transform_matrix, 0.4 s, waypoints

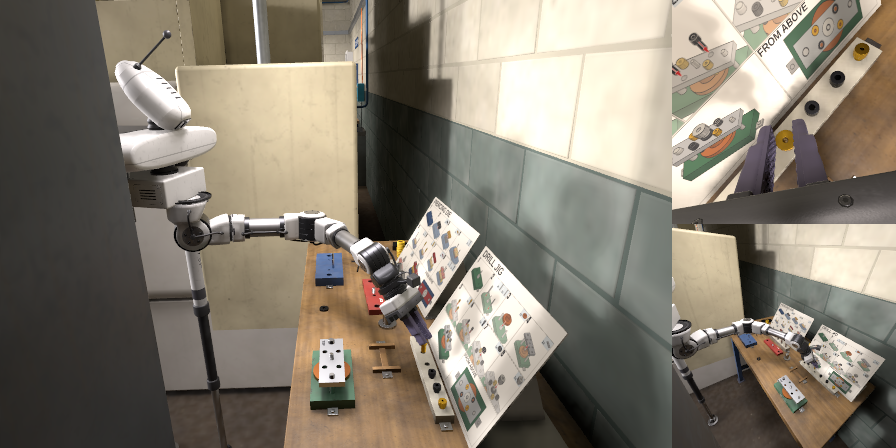R 944 -142 99, 59 -22 -77, -36 -93 -1, 17. Camera 1011 -1083 699, -27 91 -32, 96 28 -3
matrix: 0.719 -0.361 0.595 0.944 -0.283 -0.933 -0.224 -0.142 0.635 -0.007 -0.772 0.099; gripper: 0.017

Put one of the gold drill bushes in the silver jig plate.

matrix: 0.720 -0.361 0.593 0.799 -0.283 -0.932 -0.225 -0.184 0.634 -0.006 -0.773 0.130; gripper: 0.000
